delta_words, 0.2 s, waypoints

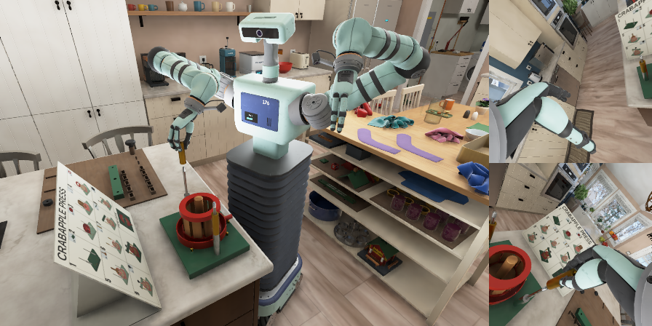R -188 356 734, -7 99 -8, -69 -11 -72, 10, tips 13 31 106, 19 53 106, 3 55 107. L 220 221 609, 0 100 0, 24 0 97, 81, tips 13 10 103, 18 -89 104, 3 -90 105. Base. Camera 644, 0 49 87, 100 -1 0

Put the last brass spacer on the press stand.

R left 1 down 6 ccw 1 close 10t499520493i499490497m501489496 L away 1 tipaway 0 B500500500
